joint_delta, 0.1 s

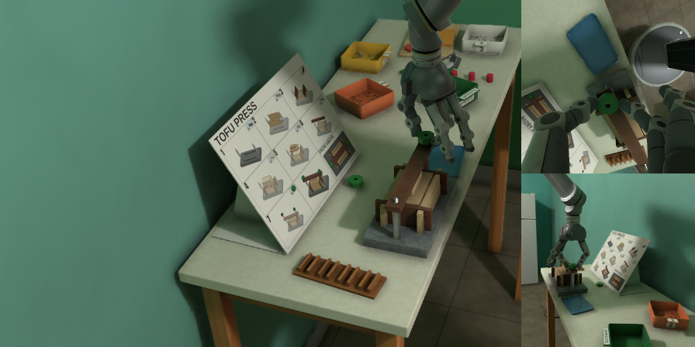R joints -28 33 -51 117 21 54 144, 516 -115 147, 0 0 -100, -93 37 0, 34, tips 0 -30 176, 30 94 176, 0 27 178, -30 94 176. Torso joints 852. Base. Camera -20 1197 1015, 51 -66 -55, -83 -54 -12

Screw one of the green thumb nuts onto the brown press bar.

R533480543500469483369509t500494500i500507496m500506500r500507496 B500500500
